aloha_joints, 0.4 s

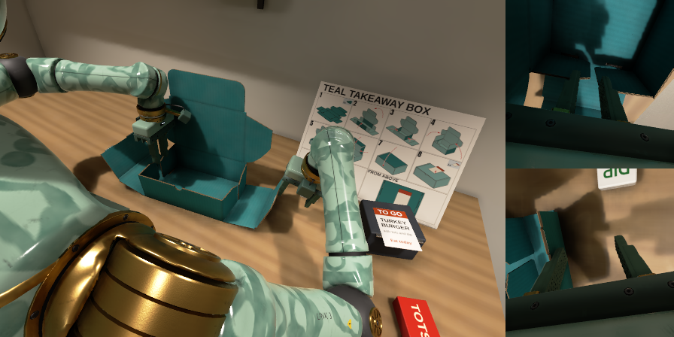R joints 43 36 -17 106 107 -133 -105, 517 -263 65, 23 28 -93, 14 -96 -25, 65. L joints 97 32 -89 103 123 -110 20, 478 124 86, 1 1 -100, -100 -7 -2, 27. Torso joints 303. Base. Camera 2 -337 523, 75 28 -60, 40 -91 6
[1.686, 0.562, -1.555, 1.789, 2.149, -1.924, 0.346, 0.24, 0.758, 0.627, -0.294, 1.854, 1.872, -2.324, -1.835, 0.59, 0.303, 0.000, 0.000, 0.000]

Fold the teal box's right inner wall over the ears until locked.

[1.659, 0.559, -1.555, 1.767, 2.134, -1.914, 0.320, 0.26, 0.883, 0.574, -0.469, 1.942, 1.873, -2.382, -1.588, 0.59, 0.302, 0.000, 0.000, 0.000]
